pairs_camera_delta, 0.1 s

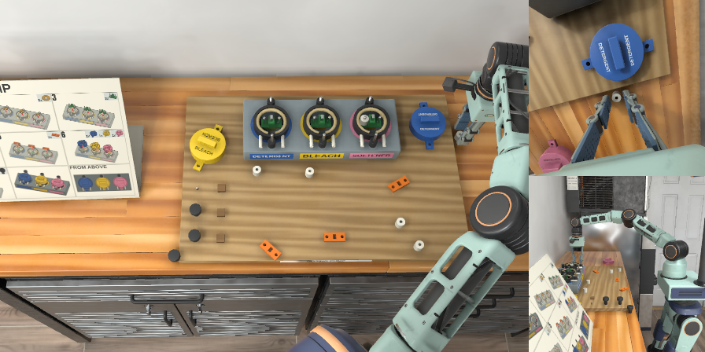R 472 -106 1380, 0 42 91, 0 -91 42, 30. Base. Camera 1239, 1 -42 -91

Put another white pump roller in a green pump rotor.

grip=-21
